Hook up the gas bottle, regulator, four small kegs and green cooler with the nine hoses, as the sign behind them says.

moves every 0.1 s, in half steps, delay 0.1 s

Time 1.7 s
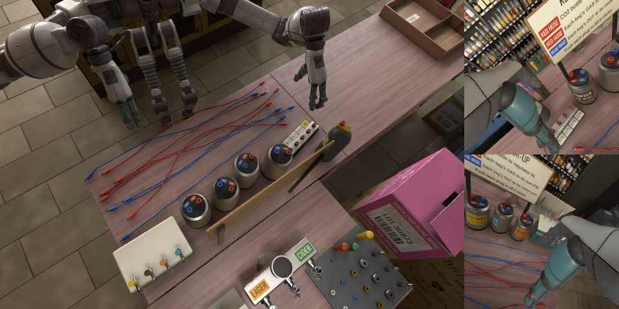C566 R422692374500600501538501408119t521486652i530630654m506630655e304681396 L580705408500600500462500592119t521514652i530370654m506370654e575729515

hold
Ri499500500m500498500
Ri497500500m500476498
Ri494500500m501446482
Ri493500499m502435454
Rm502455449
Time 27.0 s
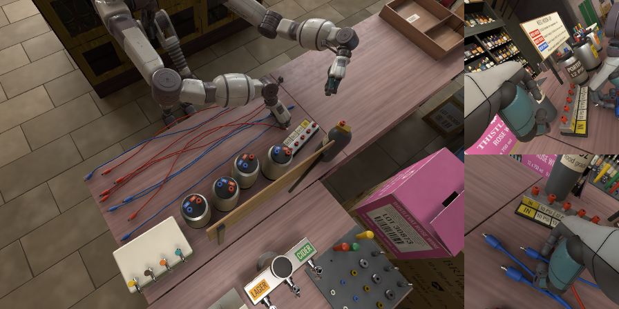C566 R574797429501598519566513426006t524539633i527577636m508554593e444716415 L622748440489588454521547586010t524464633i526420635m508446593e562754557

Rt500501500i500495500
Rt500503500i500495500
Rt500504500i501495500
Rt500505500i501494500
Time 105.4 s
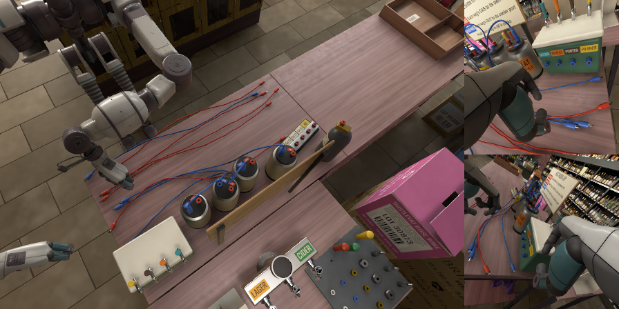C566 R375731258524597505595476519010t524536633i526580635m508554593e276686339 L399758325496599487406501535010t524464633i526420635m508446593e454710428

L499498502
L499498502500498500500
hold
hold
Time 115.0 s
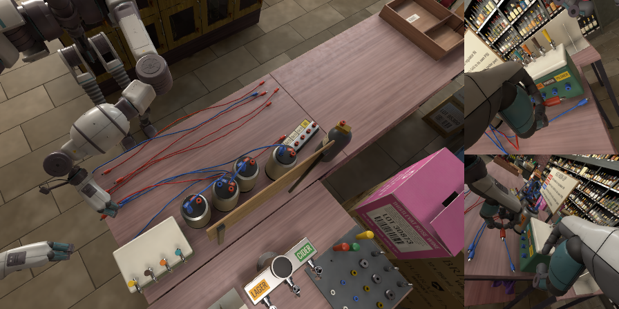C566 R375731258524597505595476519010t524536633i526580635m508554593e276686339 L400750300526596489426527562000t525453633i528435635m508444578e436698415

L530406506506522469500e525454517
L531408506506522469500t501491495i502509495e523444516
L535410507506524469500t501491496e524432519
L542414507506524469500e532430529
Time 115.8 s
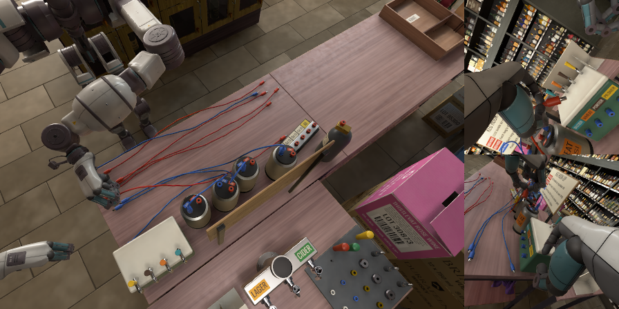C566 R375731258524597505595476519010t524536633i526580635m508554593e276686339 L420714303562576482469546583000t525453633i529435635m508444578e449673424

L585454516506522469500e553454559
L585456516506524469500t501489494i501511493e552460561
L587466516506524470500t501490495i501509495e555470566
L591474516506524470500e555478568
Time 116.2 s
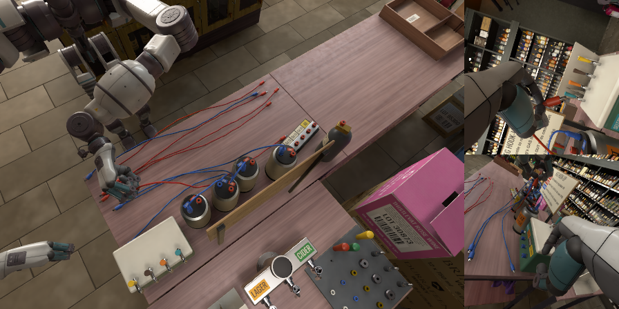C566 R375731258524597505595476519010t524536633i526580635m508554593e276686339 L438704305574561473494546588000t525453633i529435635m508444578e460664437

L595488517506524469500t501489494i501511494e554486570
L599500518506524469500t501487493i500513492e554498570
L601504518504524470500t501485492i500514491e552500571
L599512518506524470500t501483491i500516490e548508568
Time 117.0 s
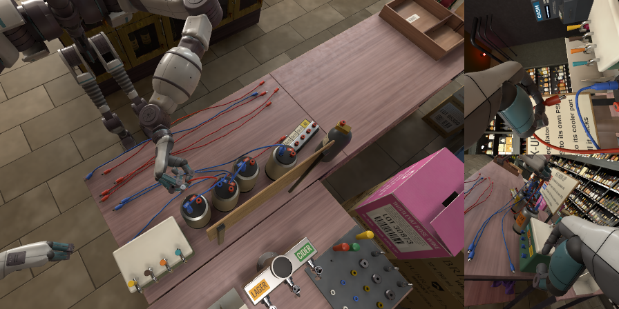C566 R375731258524597505595476519010t524536633i526580635m508554593e276686339 L478705311581528449543531585000t525452633i528436635m508444578e481663464

L577556514505522472500e532550544
L567550511504520476500e526546536
L547530508503514482500
L530524506501508488500t502483491i503516490
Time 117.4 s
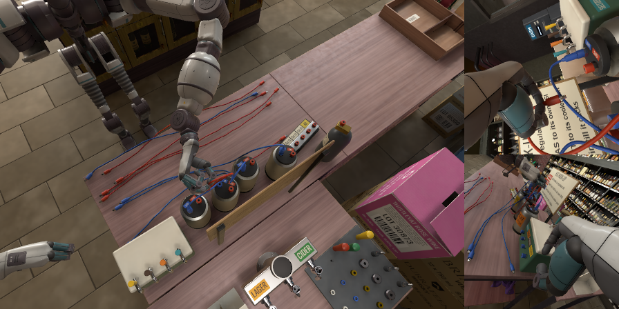C566 R375731258524597505595476519010t524536633i526580635m508554593e276686339 L494716313577514438560517578000t525452633i528436635m508444578e488675475

L510508501t502485492i503514491
L504504501t501489495i502511494m500500499
Lt501491496i502509495
Li502508495
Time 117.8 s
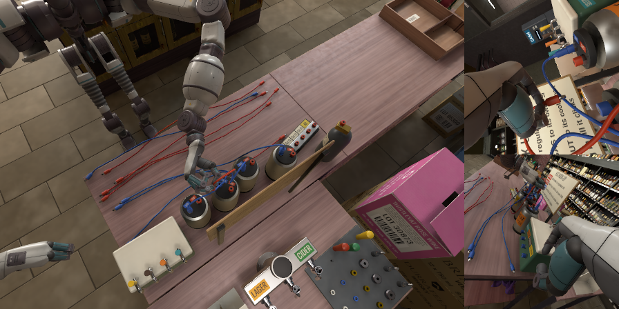C566 R375731258524597505595476519010t524536633i526580635m508554593e276686339 L495717313576512436562516577000t525453633i528436635m508444578e489677476

Lm500500501
hold
hold
hold
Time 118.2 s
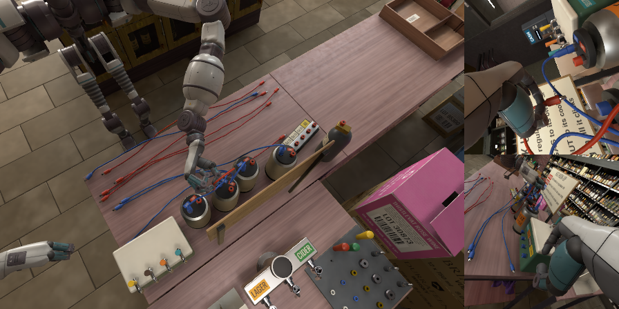C566 R375731258524597505595476519010t524536633i526580635m508554593e276686339 L495717313576512437562516577000t525453633i529436635m508444578e489677476

hold
hold
hold
hold
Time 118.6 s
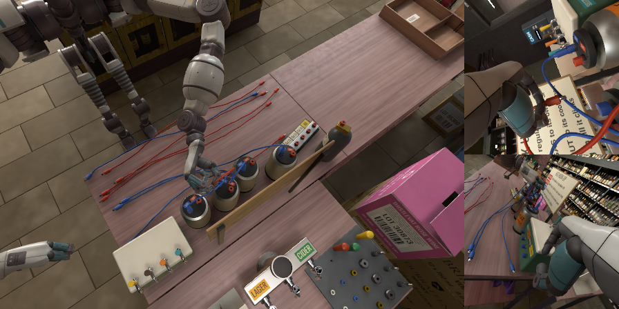C566 R375731258524597505595476519010t524536633i526580635m508554593e276686339 L495717313576512437562516577000t525453633i529436635m508444578e489677476

hold
hold
hold
L508502502
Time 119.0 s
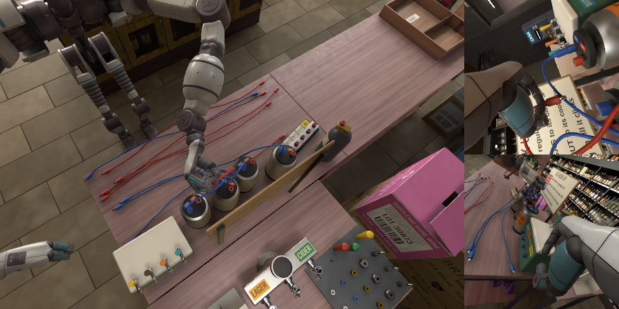C566 R375731258524597505595476519010t524536633i526580635m508554593e276686339 L495717313576512437562516577000t525453633i529436635m508444578e489677476

L515504506502500499500
L528508511
L538510514502500499500
L547516518502500499500e509510521
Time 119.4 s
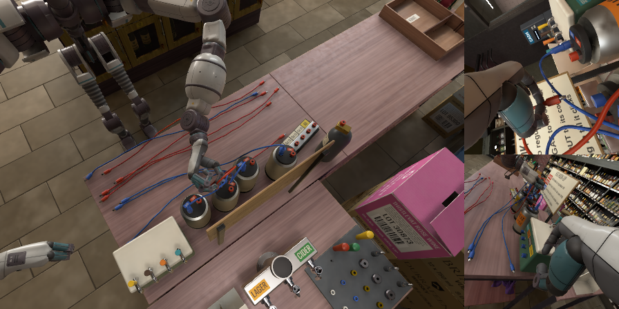C566 R375731258524597505595476519010t524536633i526580635m508554593e276686339 L499718315577512437562515577000t525453633i529436635m508444578e490678477

L551518519505502497500
L545518518
L532516512502500499500
L517514506
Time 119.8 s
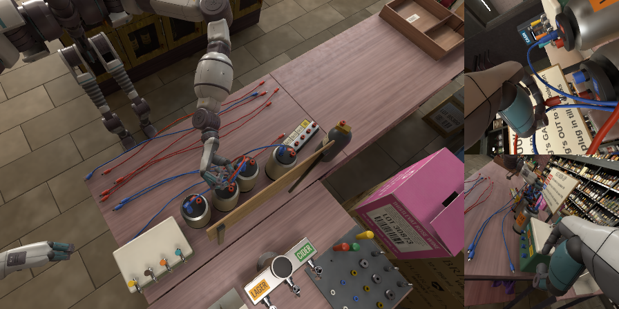C566 R375731258524597505595476519010t524536633i526580635m508554593e276686339 L509722318576513437562512577000t525453633i529436635m508444578e492681482

L508508502
hold
L500502500
hold
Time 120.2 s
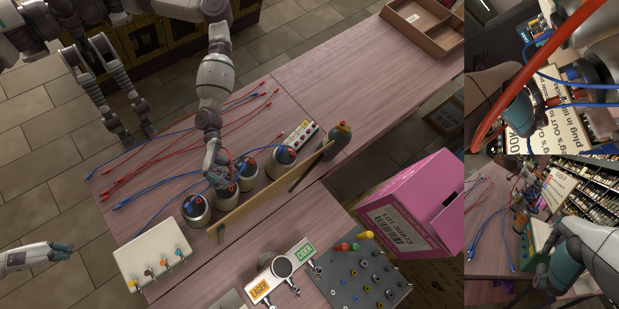C566 R375731258524597505595476519010t524536633i526580635m508554593e276686339 L510723319577513437562512578000t525452633i529436635m508444578e492682482

Li501510494
Li500509495
hold
hold
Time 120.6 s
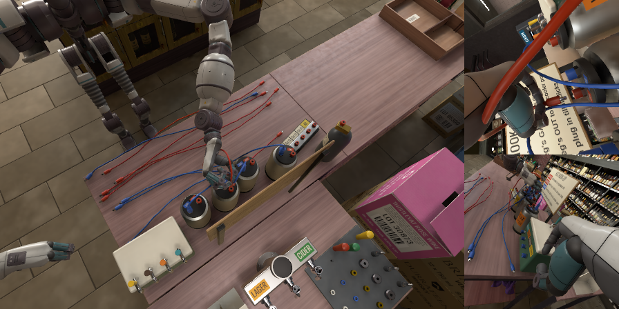C566 R375731258524597505595476519010t524536633i526580635m508554593e276686339 L510723319577513437562512578000t525453633i528435635m508444578e492682482

Li502509495
hold
hold
hold
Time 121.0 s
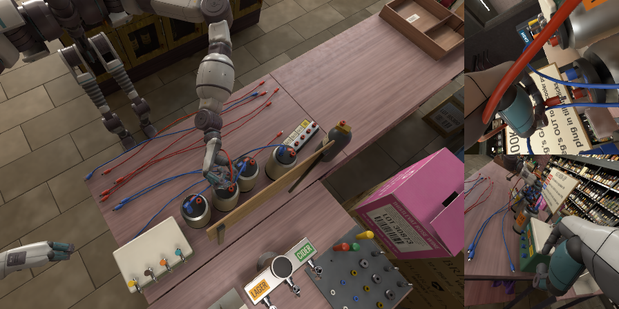C566 R375731258524597505595476519010t524536633i526580635m508554593e276686339 L510723319577513437562512578000t525453633i528435636m508444578e492682482

hold
hold
hold
hold
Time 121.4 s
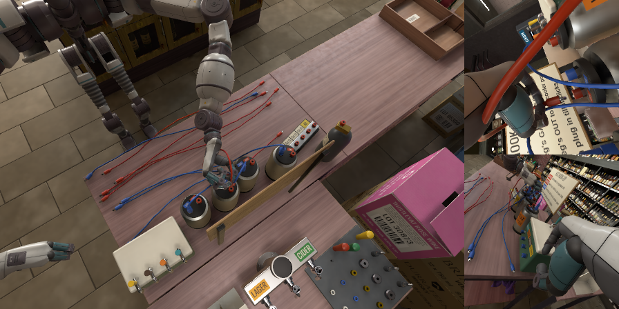C566 R375731258524597505595476519010t524536633i526580635m508554593e276686339 L510723319577513437562512578000t525453633i528435636m508444578e492682482

hold
L501500498500498500500
L501500498498494499500
L502500494496488501500
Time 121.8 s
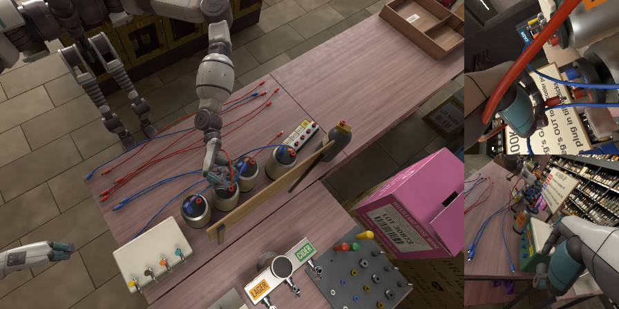C566 R375731258524597505595476519010t524536633i526580635m508554593e276686339 L511723318577512438561512578000t525453633i528435636m508444578e492682482

L504500493495482503500e489486472
L505498489495476505500
L503496488493474504500t501490495i502510494
L503498488493474502500t501488494i502511493
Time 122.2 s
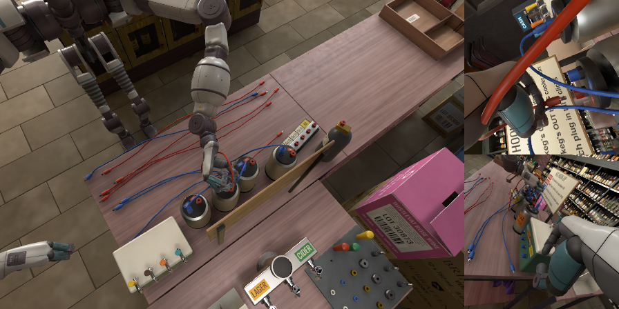C566 R375731258524597505595476519010t524536633i526580635m508554593e276686339 L512723317585512448550516585000t525453633i529436636m508444578e490680477

L504498491493478502500t501486493i500513492
L502498494495484503500t501484491i500515490
L502500499498490501500t502486492i503514491
Lt501490495i502511494m500500499
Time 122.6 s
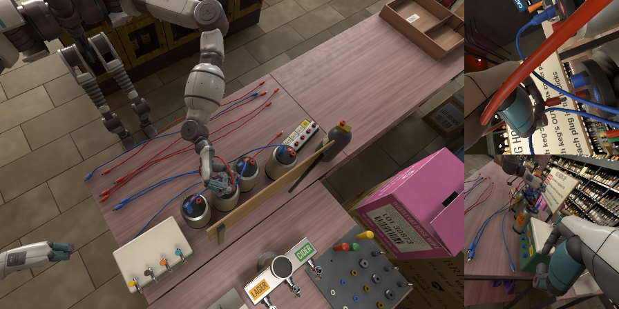C566 R375731258524597505595476519010t524536633i526580635m508554593e276686339 L513723316591512460537521590000t524452633i528436635m508444578e487681470

L501500498t501492496i502509495
hold
hold
Lm500500501
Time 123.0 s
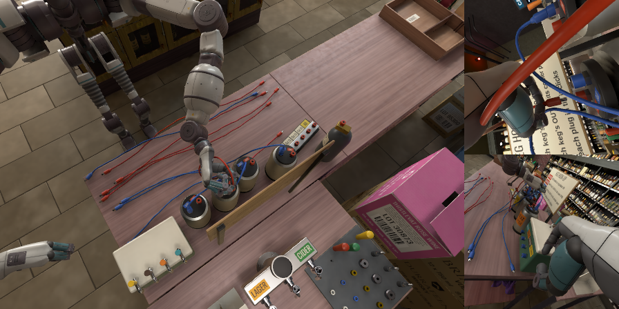C566 R375731258524597505595476519010t524536633i526580635m508554593e276686339 L513723316591512461536521591000t525452633i529436636m508444578e487681469

hold
L499502504500504500500
L498502506500508500500e505496512
L498504508502516501500
L497504510502524501500
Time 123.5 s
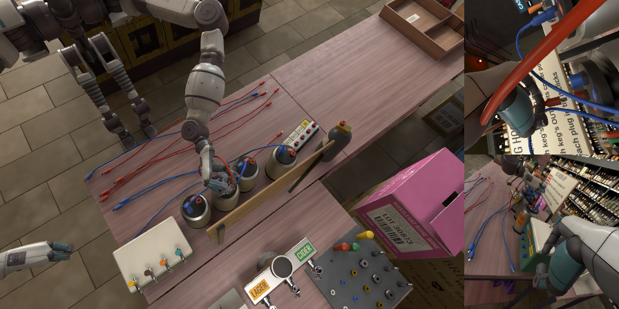C566 R375731258524597505595476519010t524536633i526580635m508554593e276686339 L512723316590512457540521589000t525452633i529436636m508444578e487681471

L498508514502526499500t501490495i501510494
L496508514502526499500t501489494i501512493
L497506510502522501500t502487493i503513492
L498506506502514501500t502485492i502515490
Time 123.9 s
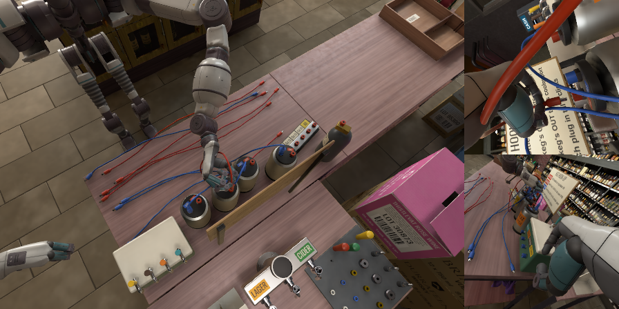C566 R375731258524597505595476519010t524536633i526580635m508554593e276686339 L511724318581512443555519581000t525452633i530436636m508444578e491683479

Li502514491
L500500500t501489495i502511494m500500499
L502498501500502500500t501491496i502509495
hold
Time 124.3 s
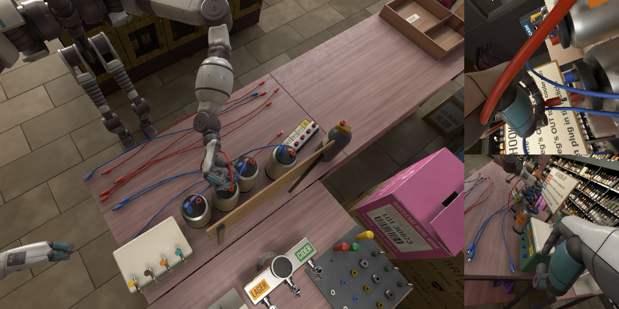C566 R375731258524597505595476519010t524536633i526580635m508554593e276686339 L511725318578512439559519579000t525452634i531436636m508444578e492685482

Li499509494
Lm500500501
hold
L498500499
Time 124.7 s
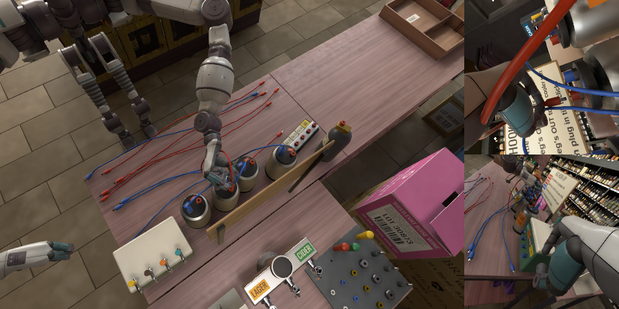C566 R375731258524597505595476519010t524536633i526580635m508554593e276686339 L511725319578512439559519579000t524452633i528435636m508444578e492686482

L499500498502500501500
L501500498505500503500e496476493
L501500496509500506500
L501500496513500507500i502510494
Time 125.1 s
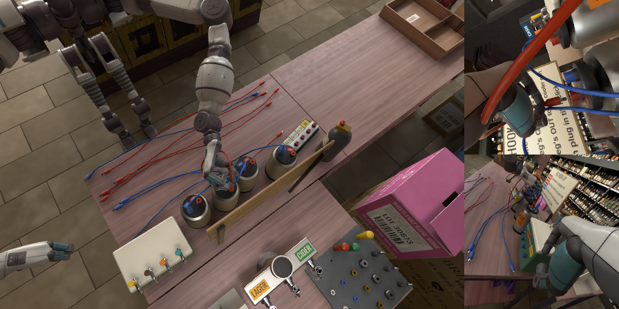C566 R375731258524597505595476519010t524536633i526580635m508554593e276686339 L511725318578515439558518579000t524452633i528435636m508444578e492684481

L500500494514500508500
L501500496513500507500t502489494i503512493
L501500498t502487493i503514491
Lt502489494i503512493
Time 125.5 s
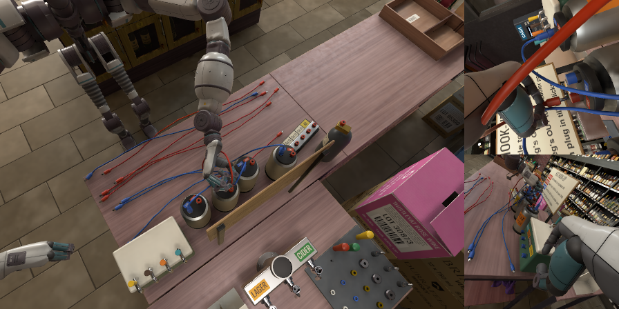C566 R375731258524597505595476519010t524536633i526580635m508554593e276686339 L511726317577524441558514580000t524452633i528435636m508444578e490676479

L500502500502500501500t501491495i502509494
hold
hold
hold
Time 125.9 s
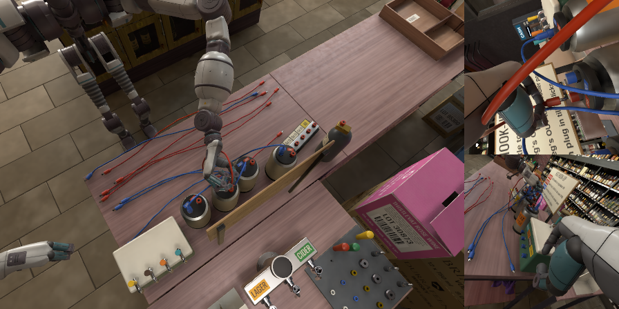C566 R375731258524597505595476519010t524536633i526580635m508554593e276686339 L511726317577524441558513581000t524452633i528435636m508444578e490675478

L500502500
L502504501
L502508501
L502510501
L501514498
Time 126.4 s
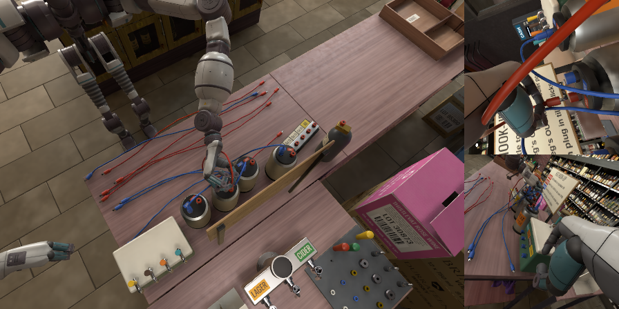C566 R375731258524597505595476519010t524536633i526580635m508554593e276686339 L511726317577524441558513581000t524452633i528435636m508444578e490676478

L501512498
L501512498
L502512501
L502514499t502488494i503512493
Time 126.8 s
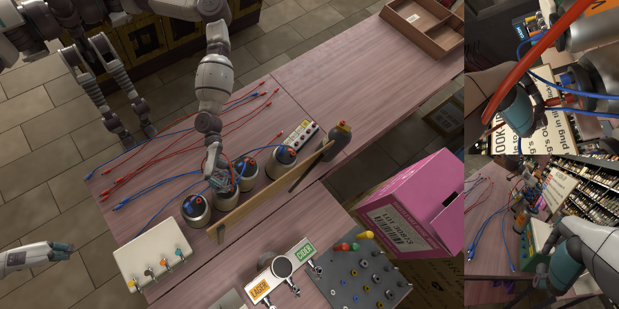C566 R375731258524597505595476519010t524536633i526580635m508554593e276686339 L512729317577524441558513581000t524452633i528435636m508444578e490678478

L502516499t502486493i503514491
L501514498t502485492i503516490
Lt503483491i504517489
L500500500t503481489i504519487
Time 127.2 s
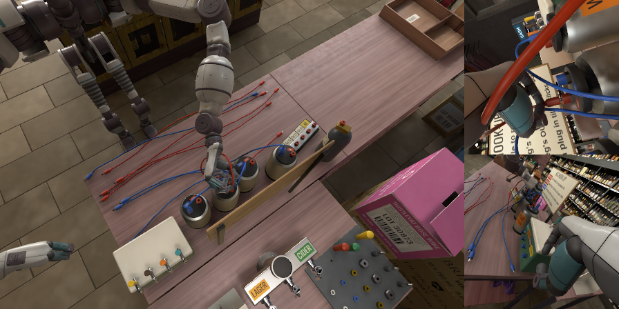C566 R375731258524597505595476519010t524536633i526580635m508554593e276686339 L512730317577524441558513581000t524452633i528435636m508444578e490679478

hold
hold
L500502500
hold
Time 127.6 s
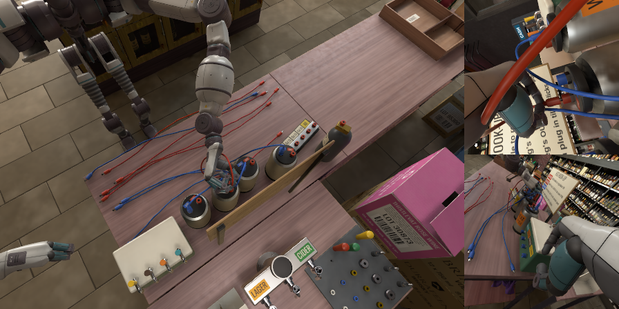C566 R375731258524597505595476519010t524536633i526580635m508554593e276686339 L512730317577524441558513581000t524451633i528435635m508444579e490679478

hold
L500508500
L500516500
L501524502
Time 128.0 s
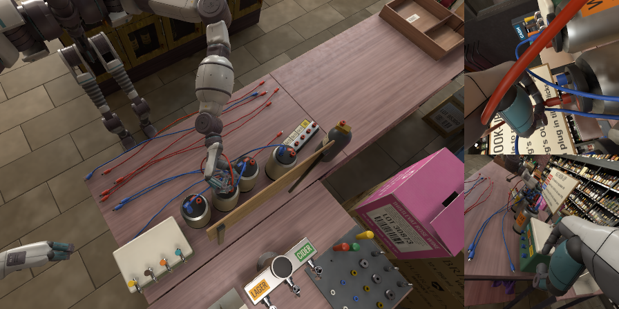C566 R375731258524597505595476519010t524536633i526580635m508554593e276686339 L512730317577524441558513581000t524451633i528435635m508444579e490680478

L502532501
L502540499502500501500
L502542499
L502546499
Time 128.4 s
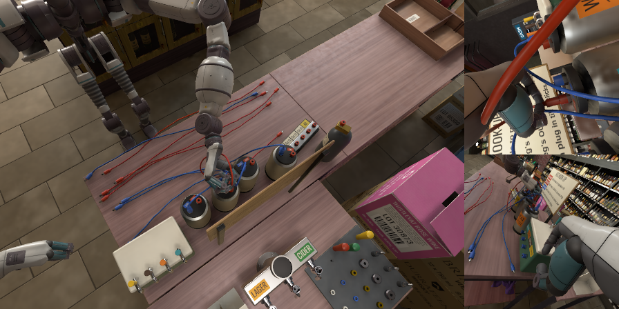C566 R374731259524597505595476519010t524536633i526580635m508554593e276686339 L512731317577524441557514581000t524451633i528435635m508444579e491681478

L503546497
L503540497
L503532497
L503522497
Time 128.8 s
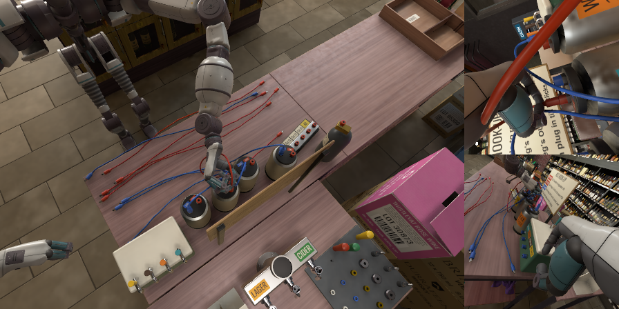C566 R374731259524597504595475519010t524536633i526580635m508554593e276686339 L512731318577524441557514581000t523451633i528435636m508444579e491682478

L501512496e499494498
L501510496
hold
hold
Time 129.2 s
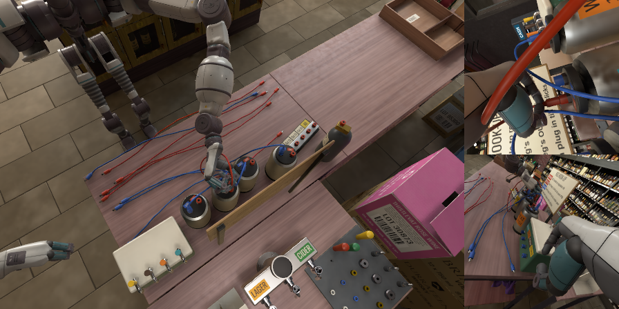C566 R375731259524597505595476519010t524536633i526580635m508554593e276686339 L512731317577525441558513581000t523451633i528435635m508444579e490680478

L501510498t504482490i504518488
L498506499t503489493i503511492m500501503
L496504501t501502498i500496497m500502509
L493502504t501511501i499486500m500501512
L482498512t501513502i498485501m500500505
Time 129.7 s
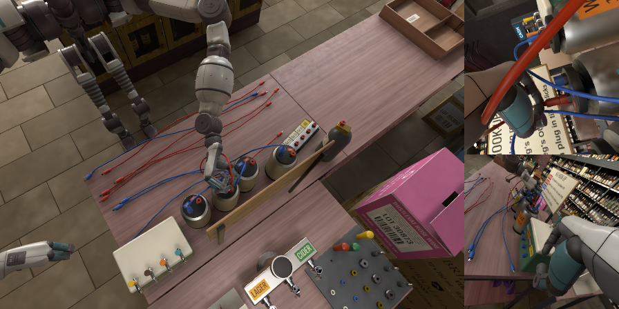C566 R375731258524597505595476519010t524536633i526580635m508554593e276686339 L511732318577525441558513581000t523453632i527432634m509446585e490680478

L470488521t501511501i498489501m500500503
L458476533t500504500m500500504e505468522
L449470538i500498500e501458529
L443462543t500499500i500499500e501452529
